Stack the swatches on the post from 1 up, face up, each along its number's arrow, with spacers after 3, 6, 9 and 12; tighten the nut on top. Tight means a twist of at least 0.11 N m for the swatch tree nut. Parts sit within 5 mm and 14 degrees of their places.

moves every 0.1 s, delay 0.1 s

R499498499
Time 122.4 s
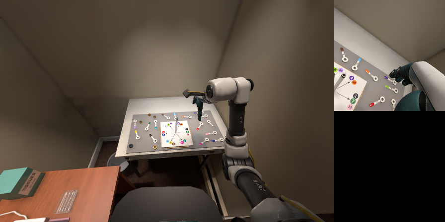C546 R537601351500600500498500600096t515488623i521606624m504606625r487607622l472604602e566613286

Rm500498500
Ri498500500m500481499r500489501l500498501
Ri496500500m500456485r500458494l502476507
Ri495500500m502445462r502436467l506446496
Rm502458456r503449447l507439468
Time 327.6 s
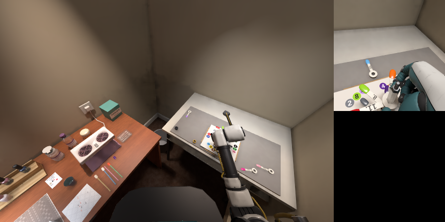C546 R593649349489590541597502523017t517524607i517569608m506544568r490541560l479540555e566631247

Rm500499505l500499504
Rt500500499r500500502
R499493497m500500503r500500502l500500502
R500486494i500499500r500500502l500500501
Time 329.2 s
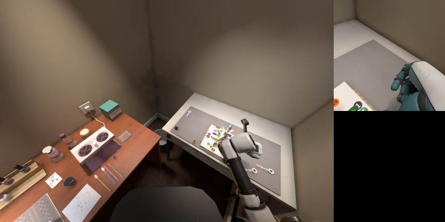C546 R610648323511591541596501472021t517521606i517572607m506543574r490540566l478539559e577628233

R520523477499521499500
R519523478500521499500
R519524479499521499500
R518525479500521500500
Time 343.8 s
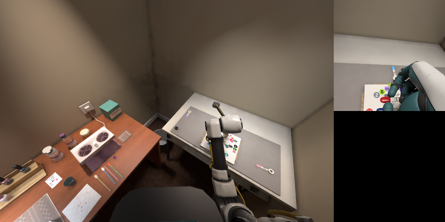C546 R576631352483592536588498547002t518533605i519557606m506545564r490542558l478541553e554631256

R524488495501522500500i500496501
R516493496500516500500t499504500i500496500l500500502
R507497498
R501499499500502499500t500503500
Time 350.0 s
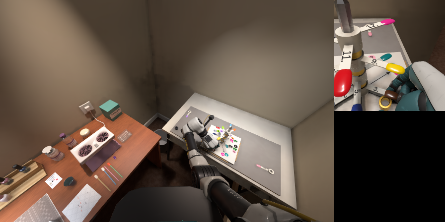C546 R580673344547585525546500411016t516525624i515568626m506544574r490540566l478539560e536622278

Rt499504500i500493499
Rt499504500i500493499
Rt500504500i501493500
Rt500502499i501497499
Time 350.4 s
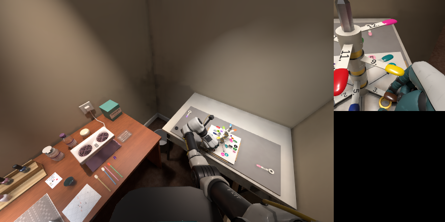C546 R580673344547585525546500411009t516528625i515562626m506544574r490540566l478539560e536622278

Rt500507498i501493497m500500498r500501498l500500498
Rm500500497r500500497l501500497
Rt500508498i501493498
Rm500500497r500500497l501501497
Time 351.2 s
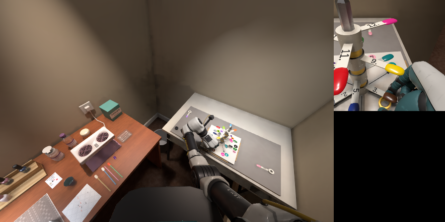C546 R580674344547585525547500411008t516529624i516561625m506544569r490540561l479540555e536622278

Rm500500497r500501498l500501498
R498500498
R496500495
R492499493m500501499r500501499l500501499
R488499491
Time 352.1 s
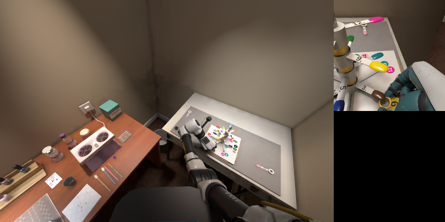C546 R574674341547585525547500412009t516529624i516561625m507545565r490542557l478541552e532624274

R492490496t499507499
R495486498t500505499i500495499m500499501r500500501l501499501
R497488498m500499502r500500502l501499502
R498492499
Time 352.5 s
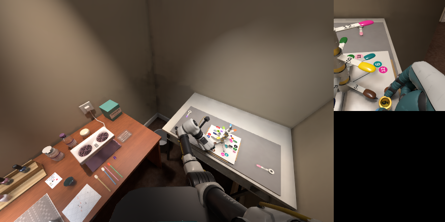C546 R571671339547585525547500412009t515529624i516561625m507545565r490542558l478541552e530625272

Rm500500502
hold
hold
R499502500
R499506500
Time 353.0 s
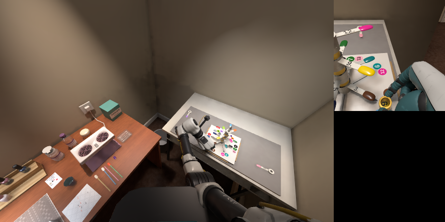C546 R571669339547585525547500411009t515529624i515562626m507544567r490542559l479540554e530625272

R500508499
R500507499
R499504499
Rt501504499i501496499r500500501l500500501
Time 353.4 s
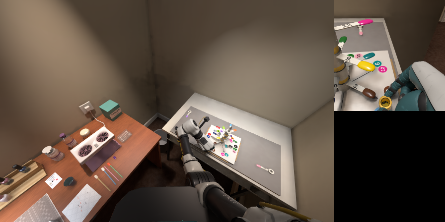C546 R571672339547585525546500411009t515529624i515562626m507544567r490542559l479540554e530624272

R499499499t500501500i500499500r500500501
Rt500499500i500501500r500500499l500500499
Rt500497500i500503500r500500499l500500499
Rt500495500i500505500
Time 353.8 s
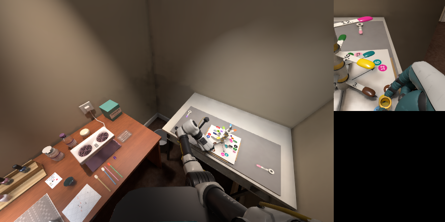C546 R571673339547585525547500411010t515528624i515563626m507544568r490542560l479540554e530624272

Rt500491500i500511500m500500502r500500502l501499502
Rt500495500i499508499m500499504l500499504
Rl500499504
Rm500500504r500500502l500500504
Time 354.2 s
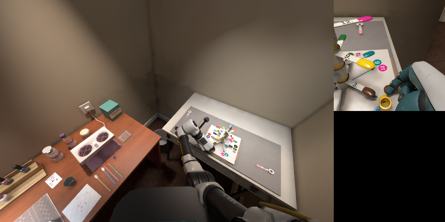C546 R571673339547585525547500411022t515521624i515572626m507544570r490541561l479539555e530624272

Rl500500502
R500498500500499501500r500500502
R502495502497496506500m499500501r500500502l501500501
R505491504494493510500l501500501
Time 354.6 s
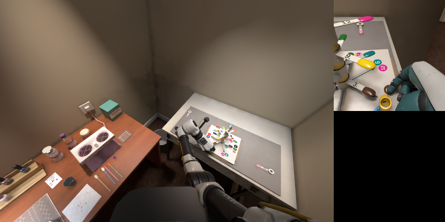C546 R571673339546585525547500412022t515521624i515573625m507544573r490541563l478539559e530624272

R505491503495494509500r500500502
Rr500499501
hold
Rr500499501
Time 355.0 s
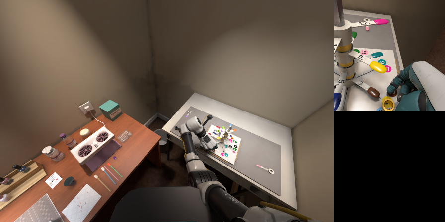C546 R572671340536591523553500415022t515521624i515573625m506543574r490541565l479539560e532625273

hold
Rt500499500i500501501
Rt500492501i500509502
Rt500481501i500521501
Rt500473500i500525499
Rt500475498i500523497
Rt500484497
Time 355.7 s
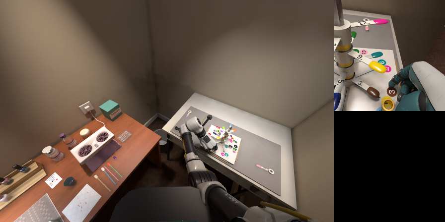C546 R572671340536591523553500415049t515504626i515592627m506543574r491540566l479539560e532625273

hold
hold
hold
hold
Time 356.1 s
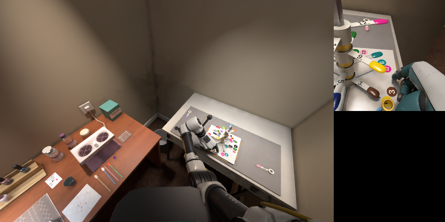C546 R572671340536591523553500415071t515488623i515605624m506543574r491540566l479539560e532625273

hold
Rt500511502i500491502
Rt500516500i500484500
Rt500516498i500485498
Rt500512492i500489491
Ri500495492
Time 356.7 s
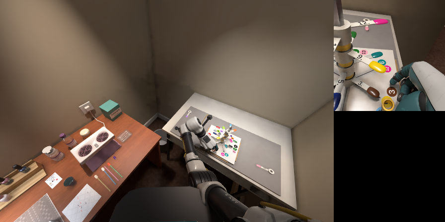C546 R572671340536591523553500415053t515500624i515592625m506543574r491540566l479539560e532625273

Ri500496492
Rt500502498i500499500
Rt500506498i500495500m500500499r500500498l500500498
Rt500502499i500498500m501500500r499500500l500500499
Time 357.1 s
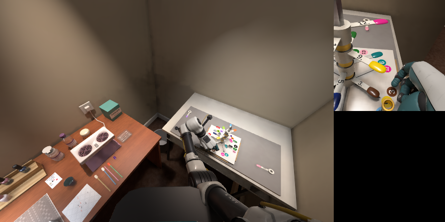C546 R572671340536591523553500415039t515509616i515583615m506543574r491540566l479539560e532625273

Rt500504499i501495498m501500498r499500498l500500498
Rt501505492i502493491m500500501r500500501l500500501
Rt502509491i502492492
Rt501507493i501493495
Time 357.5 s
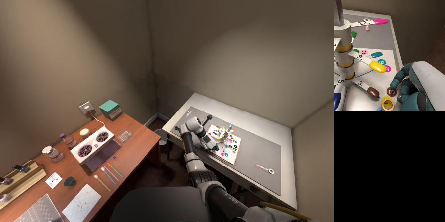C546 R572671340536591523553500415031t515515614i516577613m507543573r490540565l479539558e532625273

Rt501506497i500496499
Rt499498500i500495499m500500499
Rt500499500i500499500m501500500
Rt500501500m500500501
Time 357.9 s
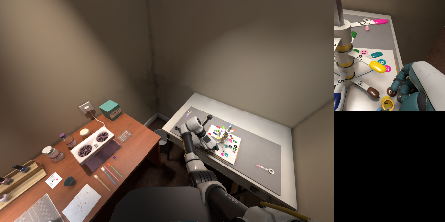C546 R572671340536591523553500415020t517522607i517570608m506543574r490540566l479539559e532625273

Rm500500501
R499499500t500501499i500499499
R499502500t500503499i500496499m500500498r500500498l500500499
R500506500499501500500t500502500i500500499m500500499r499500500l501500500
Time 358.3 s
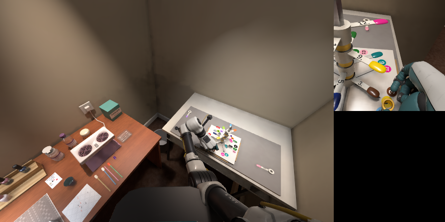C546 R572671340536591523553500415019t516523606i517570608m506543575r490540566l479539560e532625273

R500509499i500501500r500500501
R500510499m500500501l500500501
R499510499i500501501
R499509499t501504500i500496501
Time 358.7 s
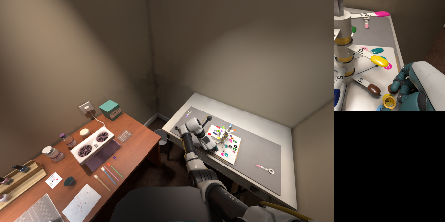C546 R572675340536591521552500415016t516525606i517569607m506543574r490540566l479539560e533624274

R499505500t501505500
R499502499i501495500
Ri501495500
R499499499i501495500
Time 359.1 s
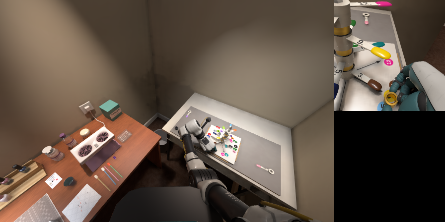C546 R572678340536591521552500414011t517528606i517566608m506543574r490540566l478539560e533624274

Rt500499500i500499500
Rt500500499i500498498m500500499r500500499l500500499
Rt500502499i500497498m500500497r500500497l501500497
Rt500502499
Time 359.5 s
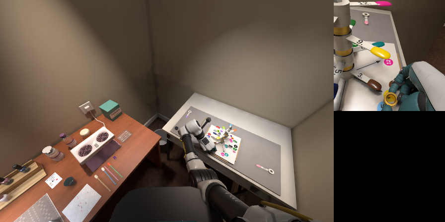C546 R572678340536591521552500415009t518529606i518563608m506543574r490540566l478539560e533624274

Rt500503499i501496499m500500497r500500497
R499496499t500501500i501497500m500500497r500500497l500500498
R499493499m500500497l500500498
R499487499i500497499r500501498l500501498
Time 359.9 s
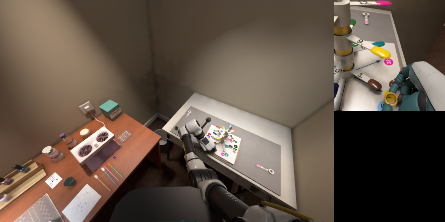C546 R572678340536591521552500415008t518530606i518562608m506543570r490540562l479539557e533624274

R499480499t500501499
R493479505502502501500
R483484516504507504500
R475485528507509507500
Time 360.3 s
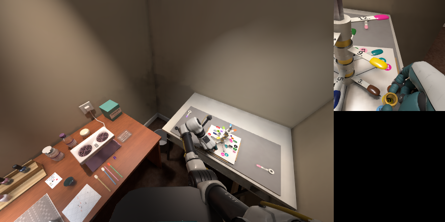C546 R571672341536591522551500414008t518530606i518562608m506543568r491541561l479540555e532624274

R474479538510508510500
R482469536513502510500
R495459529515495509500
R508455513514488506500
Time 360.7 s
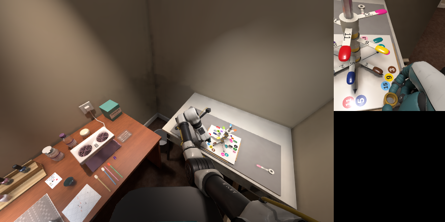C546 R563665353528591530543516411008t518530606i518562608m506543568r491541561l479540555e530617284

R519455498513484503500
R524456486510482499500
R527458478507482495500
R527460474504482491500
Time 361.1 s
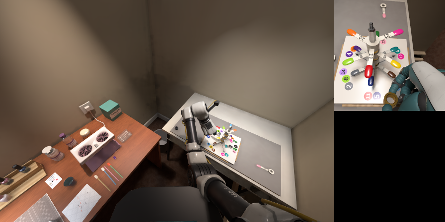C546 R568648356515586549557533424008t518530606i518562608m506543568r491541561l479540555e533622277

R527462473501482489500
R526466476497482488500t500502499i501496498m500501499r499501499
R528470482494483488500m500501498l500500499
R530478491492484488500i501495498r499501498l500501498
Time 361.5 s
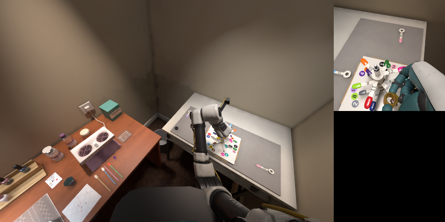C546 R578634347513583554577526441008t518530606i518562608m506544568r490541560l479540555e538627268

R531485500491484489500m500500498r500501498
R528494507490485491500i500496498
R522502510490487493500t499500499i500497498
R514507510492489495500m500500501r500499501l500499501
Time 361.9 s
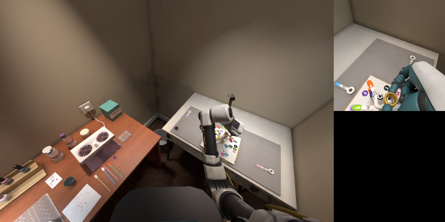C546 R590628346514587547590509457008t518530606i518562608m506544566r490542558l478541553e548628267

R507508507494492496500m500500502
R503505504496495498500r500499502
hold
hold
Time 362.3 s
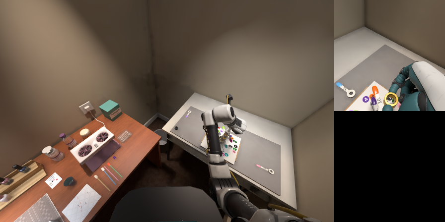C546 R594632348513590540595500468009t517529606i518562608m506544567r490541559l478540554e552627268

hold
R499504499
R499510500499500500500
R499513500
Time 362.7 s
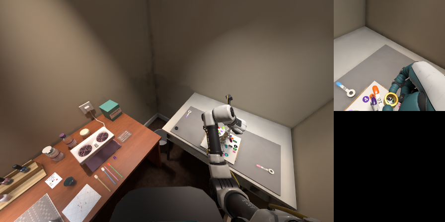C546 R594633349513591540595500468009t517529606i518562608m506544567r490541560l478540554e552627268

R499511499
R499509499
R499508499
R499511499
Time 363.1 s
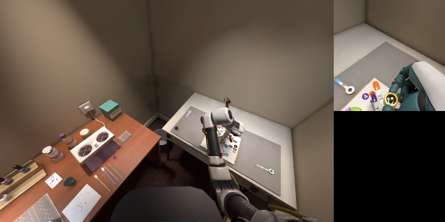C546 R594638349513591539595500468009t517529606i518562608m506544567r490541560l478540554e552628266

R499514499
R499514499
R499512499t500501500i500498500l501500501
R499508500i500499500l500500501
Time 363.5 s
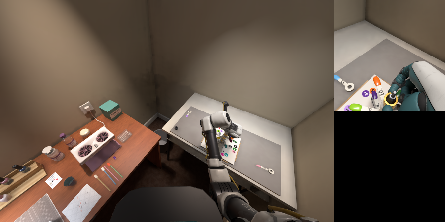C546 R594643349513591539595500468009t517529606i518562608m506544567r490541560l478540554e552629264

Rt500499500i500501500l500500499
R499500500t500496500i500503499l500500499
Rt499494500i499505500
R499499499t499492500i499509500m500499503r500500502l500500502
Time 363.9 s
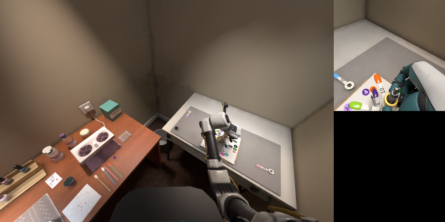C546 R594645349513591539595500468012t517527606i518564607m506544567r490541560l478540554e552629263

Rt499492500i499507500m500499505r500499503l500500503
Rt500497500m500500505r500499504l500500503
R498494497m500500504
R497487494t500502500r500500502l500500502
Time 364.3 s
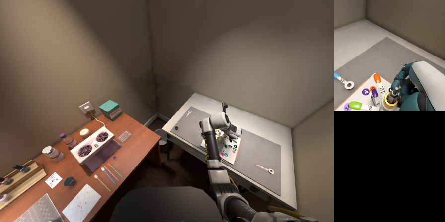C546 R594645349513591539595500468023t516520606i517572608m506543572r490540564l478540557e552629263

R495479487r500500502
R492472477501500499500
R496475470503504500500l501500501
R505483466507511501500l501499501
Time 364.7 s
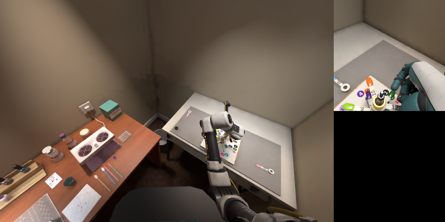C546 R592638343514591540595500468021t516522606i517572607m506543574r490540566l478540558e551630261

R518495467509517502500
R528504469510520501500
R534512471509520501500
R536519472508521501500
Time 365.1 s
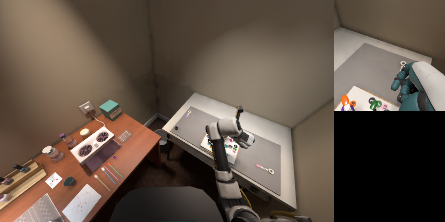C546 R601637331521586547586506449021t516522606i517572607m506543574r490540566l479539559e558631253

R537525472506521502500
R537531472504522502500
R539532472502521503500
R541531472501521503500
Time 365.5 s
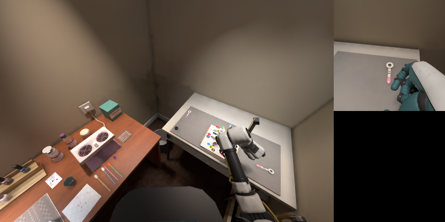C546 R615647321532583546568513428021t516522606i517572607m506543574r490540566l479539559e573629243

R544528473499521504500
R547526473496521504500
R550524474494520505500
R551523476493518505500
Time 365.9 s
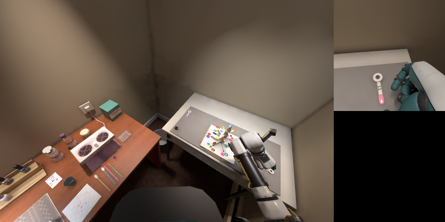C546 R630657312539585536549515414021t516522606i517572607m506543574r490540566l479539559e588622238

R547525480492516504500
R539528484491513503500
R526529490491511501500
R513526495492508500500
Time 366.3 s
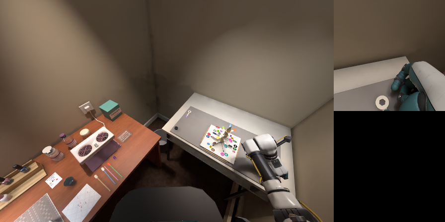C546 R650670302540590517526506404021t516522606i517572607m506543574r490540566l479539559e594617244

R502518499494504499500
R499508501497501499500
R498502500
hold
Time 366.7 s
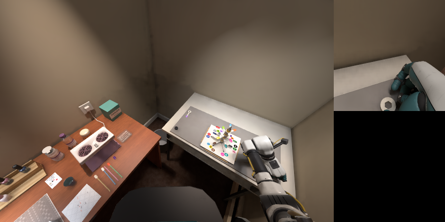C546 R653676301541591508521500402021t516522606i517572607m506543574r490540566l479539559e589618253

hold
R499503500
R498507501
R498510501
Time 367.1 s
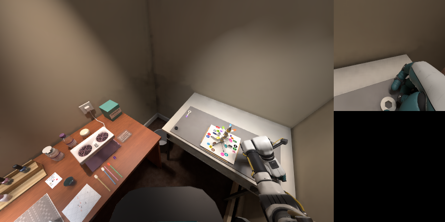C546 R653677301541591508521500402021t516522606i517572607m506543574r490540566l479539559e589618254

R498510501t501505500i501495500
R499507500
R499503500i501495500
Ri500495500
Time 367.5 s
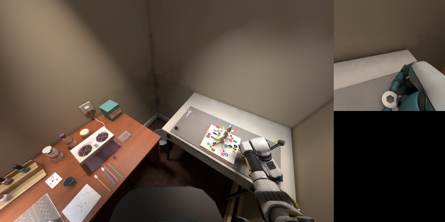C546 R652681301541591508521500402015t517526606i517568607m506543574r490540566l479539559e587619256

Rt500497500i500498500
R499498499500501500500t500499499r500500499
Rt500501499i501498498m500500497r500500497l500500497
Rl501500497
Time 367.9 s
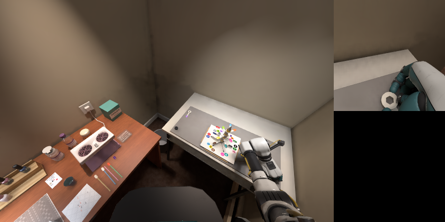C546 R652681301541591508520500402015t517525606i518566608m506543574r490540566l479539559e587619256

Rt500503500i500496499m500500497r500500497
Rt500503500m500500497r500500497l501501498
R499496500m500500497l500500498
R499493500t500503499i501496499m500500497r500500497l500500498
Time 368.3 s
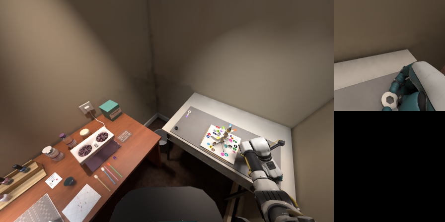C546 R652681301541591508520500402013t517526606i517565607m506543570r490540562l479540556e587619256

R499487500500499500500m500500497r500500497l500500498
R500479500500498500500m500500497r500501498
R500475500500493501500
R499476503500487502500m500501498r500501499l500501499
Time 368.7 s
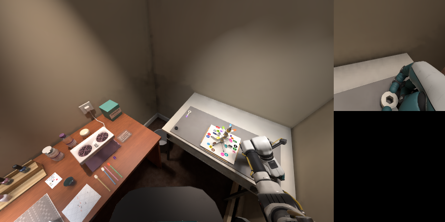C546 R652676302541591509522500402012t517527607i518566608m506543566r490540559l479540553e588619254

R497480505500482504500
R495481507500480504500
R494482509500479504500r499501499
R492483511499479503500
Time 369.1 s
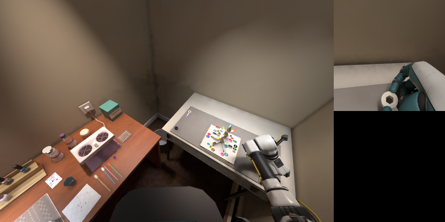C546 R651669304534592518543501410013t517527607i518566608m506544564r490541558l478541553e594617245

R491483513499479503500
R490484514499479503500
R489483515500478503500
R488484516500478503500
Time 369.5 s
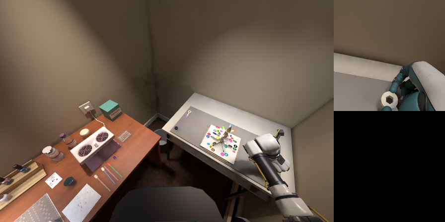C546 R648663309524594525567502426013t517527607i518566608m506544564r490541558l478541552e598614239

R487484516500479503500
R486485517499479503500
R486484518499479503500
R485485518500479502500
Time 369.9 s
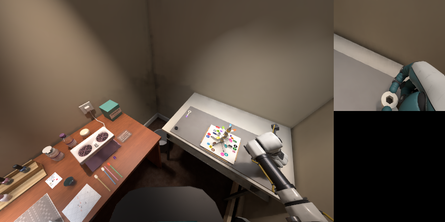C546 R642658316513595529585505447013t517527607i518566608m506544564r490541558l478541552e602611235

R485485519500479502500
R484486518500479502500
R484485519500479502500
R483485519500478502500
